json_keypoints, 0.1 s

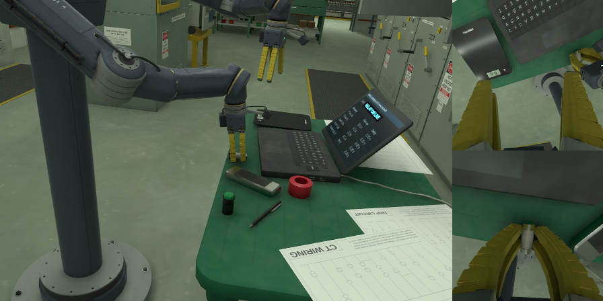R 560 161 729, 13 6 -99, 46 -89 0, 19. L 558 366 939, 0 0 -100, 11 -99 0, 110. Camera 969 -779 1245, -39 81 -44, 88 46 7
{"right": {"points": [545.3, 153.1, 847.6, 551.4, 178.1, 728.8, 569.2, 143.6, 728.8]}, "left": {"points": [557.8, 366.0, 1058.9, 564.7, 301.3, 938.9, 551.0, 430.7, 938.9]}}

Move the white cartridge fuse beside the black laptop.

{"right": {"points": [545.3, 153.1, 846.6, 546.8, 187.0, 727.8, 573.8, 134.7, 727.8]}}
